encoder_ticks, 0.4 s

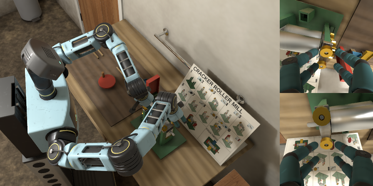R joints 126 31 -126 95 -74 59 130, 566 -131 1018, 33 8 -94, -25 97 -1, 34, tips 18 -25 131, 19 25 131, -19 25 131, -19 -24 131. L joints 110 6 -100 92 -87 92 -152, 460 -16 1016, 27 20 -94, -57 82 0, 34, tips 18 26 131, 19 -25 131, -19 -25 131, -19 25 131. Torso joints 676. Base. Camera 244 -688 2119, 15 55 -82, 96 -26 -1
3481,2404,615,3127,1210,2715,3531,34,18,-25,131,19,25,131,-19,25,131,-19,-24,131,3301,2117,916,3090,1053,3095,324,34,18,26,131,19,-25,131,-19,-25,131,-19,25,131,676,0,0,2048

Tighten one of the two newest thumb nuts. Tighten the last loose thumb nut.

3343,2469,769,3018,1349,2806,2747,33,18,-25,131,19,26,131,-19,24,131,-19,-25,131,3290,2020,888,2881,1210,3221,824,34,18,25,131,19,-25,131,-19,-25,131,-19,24,131,675,0,0,2048
